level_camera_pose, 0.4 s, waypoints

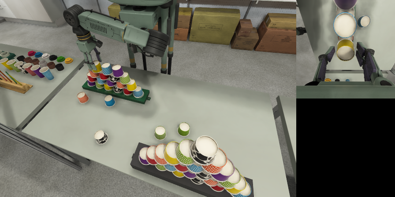R -325 479 647, 0 100 0, -33 0 -94, 62. Base. Camera 1517, -5 78 62, 100 7 0
R419620412500600500467500406062 B500500500

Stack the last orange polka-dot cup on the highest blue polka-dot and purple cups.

R408614409500600500466500406062
